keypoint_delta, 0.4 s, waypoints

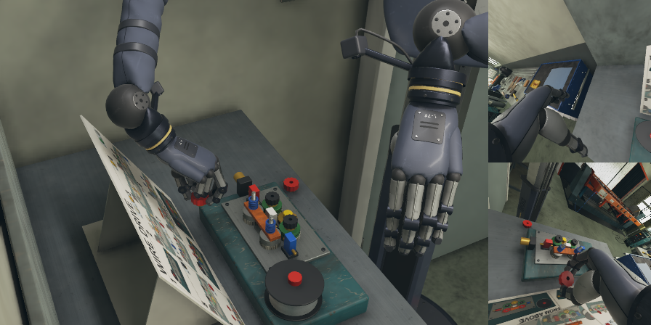R -80 723 817, 1 100 0, 99 -1 -12, 26, tips 15 27 124, 23 69 125, 6 68 125, -10 42 56, -22 42 51. L 194 501 539, 0 100 0, 26 0 97, 96, tips 15 12 123, 21 -106 124, 4 -106 125, -13 -107 122, -28 -104 102. Camera 1739, 0 62 78, 100 0 0

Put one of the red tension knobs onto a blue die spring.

R571493447513499493484500506t501515496i499492498m500493497r500500500l501499500 L500500500
